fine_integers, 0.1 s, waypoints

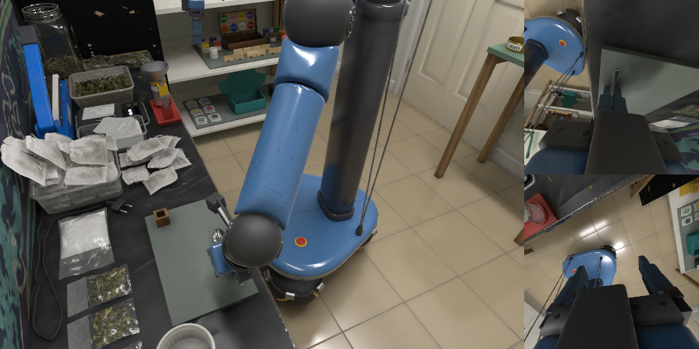R 347 -322 163, 9 -1 -100, -9 -100 0, 94. L 396 509 30, 8 -49 -87, 99 17 0, 6. Base. Camera 444 900 595, -20 -72 -66, -97 26 1
34703,-32179,16289,31276,-1389,1410,9400,39585,50933,2980,17489,20681,-4674,647,0,0,0

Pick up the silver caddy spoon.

34666,-32198,16340,31276,-1390,1410,9400,39610,51045,4559,17532,20520,-4727,0,14,-10,5
